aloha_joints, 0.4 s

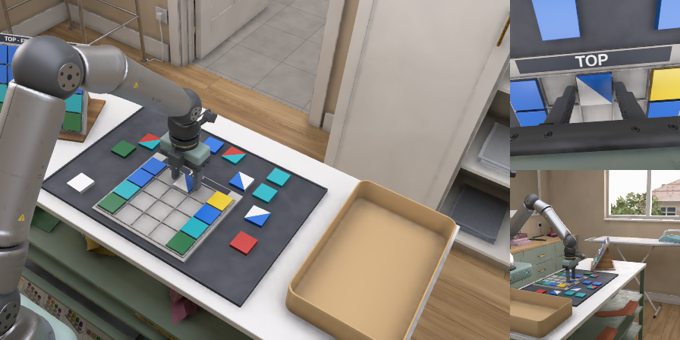R joints -10 36 -13 100 11 45 -8, 569 2 895, 0 0 -100, -1 -100 0, 54. Torso joints 508. Base. Camera -135 -557 1818, 63 33 -70, 53 -85 7
[-0.177, 0.623, -0.231, 1.753, 0.192, 0.785, -0.142, 0.49, 0.508, 0.000, 0.000, 0.000]

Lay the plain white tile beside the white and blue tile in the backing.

[-0.241, 0.552, -0.241, 1.804, 0.176, 0.804, -0.073, 0.49, 0.508, 0.000, 0.000, 0.000]
